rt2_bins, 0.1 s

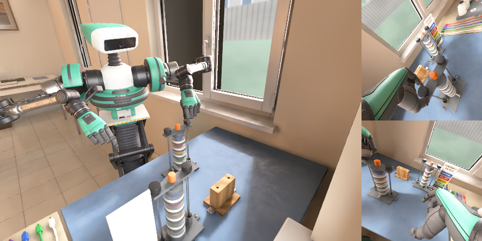R 416 -87 233, -11 31 -94, 94 34 1, 49, tips 15 3 124, 15 90 125, 6 44 75, -10 40 66, -22 39 59. L 417 239 250, -1 0 -100, -98 18 1, 14, tips 16 -27 124, 15 -67 125, 7 -44 66, -9 -40 58, -21 -40 53. Base. Camera 1095 -55 583, -85 33 -41, 38 92 -5

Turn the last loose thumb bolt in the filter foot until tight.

0 128 128 128 128 128 128 126 128 128 128 128 128 128 128 128 128 128 128 128 128 128 128 129 128 127 128 127 90 255 127 129 129 128 128 128 128 128 127 128 128 128 128 128 127 128 128 128
